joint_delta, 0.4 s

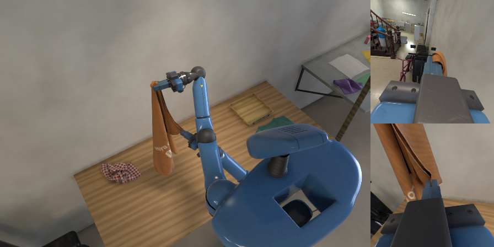R joints -34 15 115 -22 -42 16, 621 77 1332, 94 33 -1, 33 -94 0, 3. L joints -24 84 53 -101 -100 42, 670 186 1709, 16 99 -1, 99 -16 0, 2. Torso joints 837. Base. Camera -347 618 2741, 56 -32 -77, -53 -85 -3

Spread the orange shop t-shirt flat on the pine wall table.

R590482554720480330498 L495457582518532467498 B500500500
